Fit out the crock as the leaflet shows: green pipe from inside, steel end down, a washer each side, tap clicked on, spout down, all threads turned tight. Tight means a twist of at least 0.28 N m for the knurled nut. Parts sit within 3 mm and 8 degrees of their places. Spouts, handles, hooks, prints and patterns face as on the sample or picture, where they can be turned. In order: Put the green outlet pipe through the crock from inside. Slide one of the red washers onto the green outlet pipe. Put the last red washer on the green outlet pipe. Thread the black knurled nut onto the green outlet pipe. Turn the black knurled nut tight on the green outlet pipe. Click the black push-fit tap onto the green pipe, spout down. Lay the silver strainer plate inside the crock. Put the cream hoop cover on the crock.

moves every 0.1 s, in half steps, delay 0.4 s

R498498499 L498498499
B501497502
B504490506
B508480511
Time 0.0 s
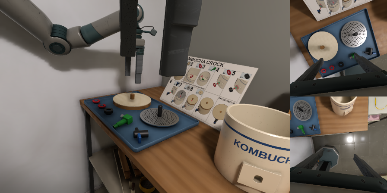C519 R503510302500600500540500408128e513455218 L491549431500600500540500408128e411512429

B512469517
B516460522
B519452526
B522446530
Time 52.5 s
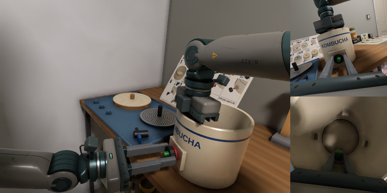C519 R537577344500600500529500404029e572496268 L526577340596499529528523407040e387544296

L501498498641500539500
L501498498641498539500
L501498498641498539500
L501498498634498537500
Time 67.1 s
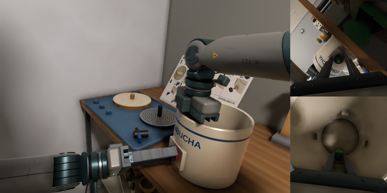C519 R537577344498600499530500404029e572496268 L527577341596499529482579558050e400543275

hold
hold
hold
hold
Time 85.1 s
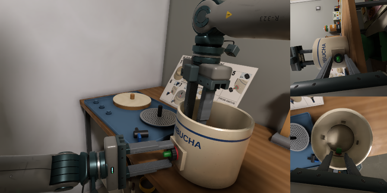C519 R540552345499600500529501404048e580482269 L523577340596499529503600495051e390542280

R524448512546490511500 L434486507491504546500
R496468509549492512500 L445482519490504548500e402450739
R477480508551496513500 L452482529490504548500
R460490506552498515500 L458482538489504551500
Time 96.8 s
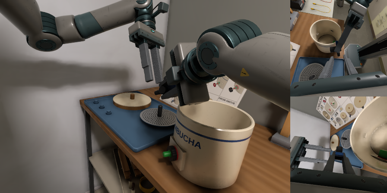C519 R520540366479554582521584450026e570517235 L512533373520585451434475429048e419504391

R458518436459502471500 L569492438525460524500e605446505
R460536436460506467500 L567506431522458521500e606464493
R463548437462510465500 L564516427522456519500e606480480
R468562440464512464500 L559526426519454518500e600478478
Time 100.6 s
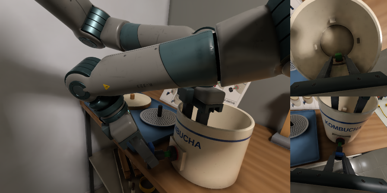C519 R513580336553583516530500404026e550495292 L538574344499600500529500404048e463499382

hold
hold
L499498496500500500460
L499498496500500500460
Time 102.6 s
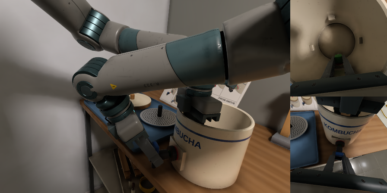C519 R517580337553583516530500405026e551494291 L538577344500600500529500404029e463500382

hold
hold
hold
hold
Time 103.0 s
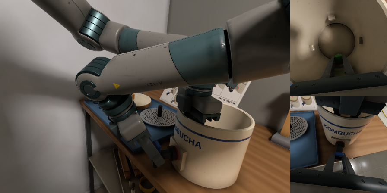C519 R517580338552584516530500405026e552493291 L538577344500600500529500404029e463500381

hold
R511498501 L490498494
R520498505 L481498492
R531500508 L475498490
R540500510 L468498488
R542500510 L467498486
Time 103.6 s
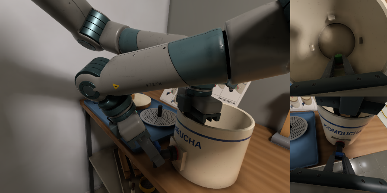C519 R517580338553583516530500404026e552494291 L538577344500600500529500404029e463500382

R541500508501502498500
hold
hold
hold
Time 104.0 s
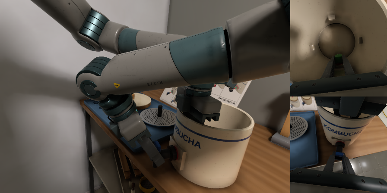C519 R517580338552584516530500405026e552493291 L538577345501600500530500404029e462500382

R530500503 L478498487
R516498500 L489498490
R507498496 L498498492
R498498494 L503498495
R497498495 L505498497
hold
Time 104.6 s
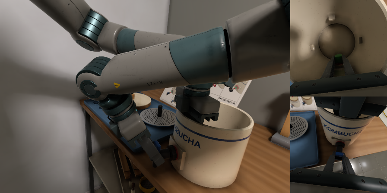C519 R517580338552584516530500405026e552493291 L538577345502600501530500405029e461501382

hold
hold
hold
R497498497 L501498498
R499498496500500500519 L499498496499502504519
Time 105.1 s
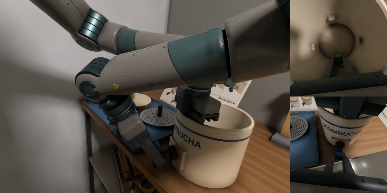C519 R517580338553583517530500405026e552493291 L538577344502600501530500405029e462501382

hold
hold
L499498496499500502500
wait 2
R490482494 L499472498
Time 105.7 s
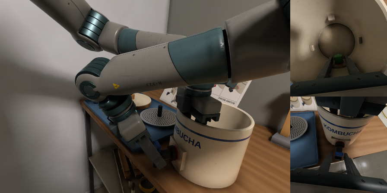C519 R517580338553583516530500405045e552493291 L538577344501600500529500404048e462501382

R479464491e495476520 L502444499
R463440487e490456534 L504404501
R452426484e484450541 L506376500
R450422484e481444544 L506356500
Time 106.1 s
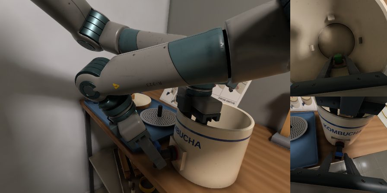C519 R517580338553583516530500405045e552493291 L538577344500600500529500404048e462500381

R452426484e479442545 L505350503
R461438485e481450538 L497354513501498502500
R472454487 L486370533501496502495
R483470490 L470410566501492504500
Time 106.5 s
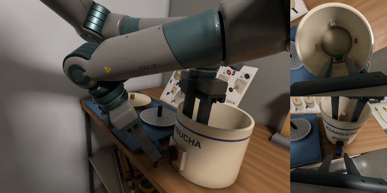C519 R511570336553583517530500405045e550486297 L539561344500600500529500404048e464493385

L456454600503490503500
L449496627503490503500
L449520637501490502500e411484546
L452538641501490502500e415490539
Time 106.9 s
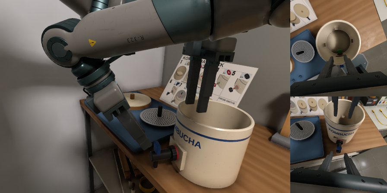C519 R506562334553583517530500405045e548481301 L538542348500600500530500405043e466485389

L459546641e421494531
L464554640502492499500e434498524
L471558640502492499500
L476566637501492498500
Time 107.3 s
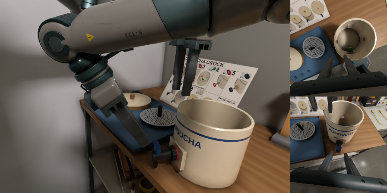C519 R505561334553583516530500405045e547480302 L531540366498600500535501406043e455481396

R499498498 L481570633501492498500
L488572619501492498500
L494570603501492498500
L502560578501494498500
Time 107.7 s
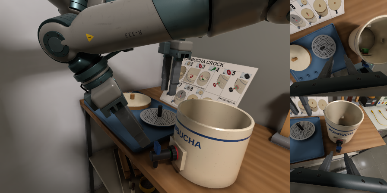C519 R505561334553583516530500405045e548480302 L525550391498600500540501408043e442480401

L504546555501494498500
L504528530
hold
hold
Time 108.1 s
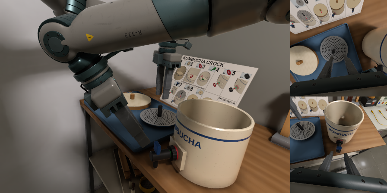C519 R505561334553583516530500405045e547480302 L524562409499600499544500410043e440483401

hold
L501498498
hold
hold
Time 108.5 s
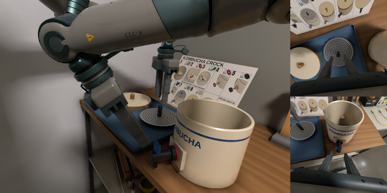C519 R505561334553583516530500405045e547480302 L524565413500600500545500411043e441484400

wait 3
L501496496
hold
hold
L501516496
L499536498
L499558498
L499566498
L497562497
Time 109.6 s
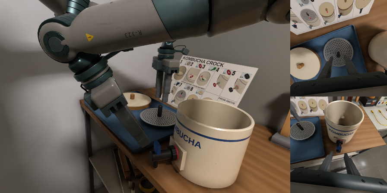C519 R505561334553583516530500405045e547480302 L525566413500600500545500411043e441484400

L499550498
L499534498
L499520496
L499510498
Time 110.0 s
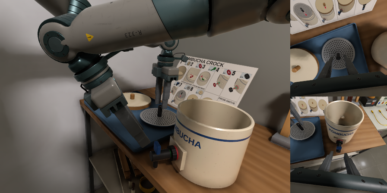C519 R505561334553583516530500405045e547480302 L525575413500600500545500411043e443489397

hold
hold
hold
L499496496500502500460
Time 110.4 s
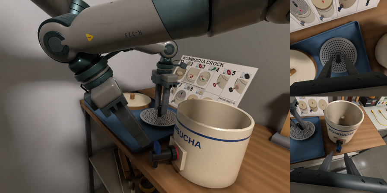C519 R505561334553583516530500405045e547480302 L525580413500600500545500411043e444491396

L499496496500502500460
L499496496500500500460
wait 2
L499498498
L499498498500500500482
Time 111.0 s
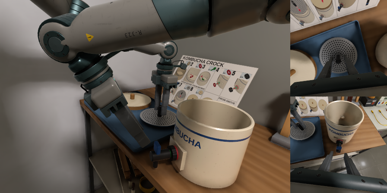C519 R505561334553583516530500405045e547480302 L525580413500600500545500410043e444491396

hold
hold
hold
hold
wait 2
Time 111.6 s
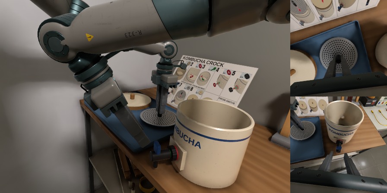C519 R505561334553583516530500405045e547480302 L525580413500600500545500411018e444491396

hold
L499474498
L499446498e491472515
L500406494e490456525
L500376485e489444530
L506360469500500500500
L513354453500498500500
L521360432
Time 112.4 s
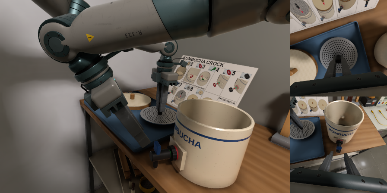C519 R505561334553583516530500405045e547480302 L525576413500600500545500411018e443490396

L526368417500496500500
L534380402
L541394390500496500500
L546410378e571472487
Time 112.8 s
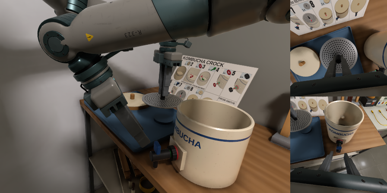C519 R505561334553583516530500405045e547480302 L526556409501600500545500411018e441481401

L553422370499496502500
L555440363
L560456360500496500500
L564476357500496500500
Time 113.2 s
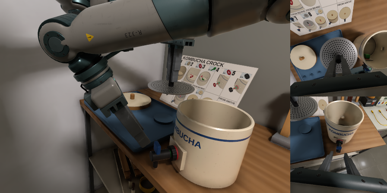C519 R505561334553583516530500405045e547480302 L532536392501600501547500412018e448475402

L564492359
L564510367500496500500
L557526379
L544540410
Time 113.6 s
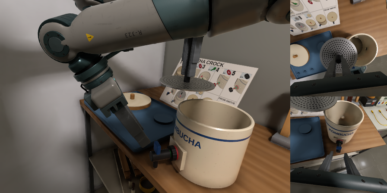C519 R505561334553583516530500405045e547480302 L541529371500600500549500413018e462474397

L529546439499498498500
L514540467
L504530484
L500516494
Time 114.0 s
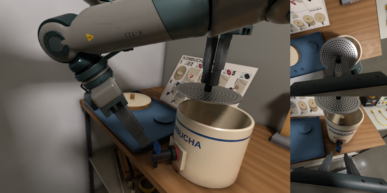C519 R505561334553583516530500405045e547480302 L550531354500600501550501414018e472476389

hold
hold
hold
hold
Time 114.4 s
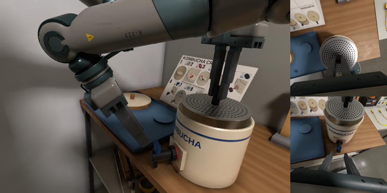C519 R505561334553583516530500405045e547480302 L553537349500600500551500414018e476481385

L499498498
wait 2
L501516498e501502498
L501534498
L501558498
L499574498
L499586498500500500500
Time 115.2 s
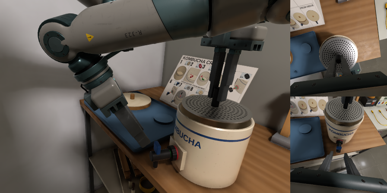C519 R505561334553583516530500405045e547480302 L553538349500600500551500414018e476481384

L498588499
L499580498
L498570499
L499550498
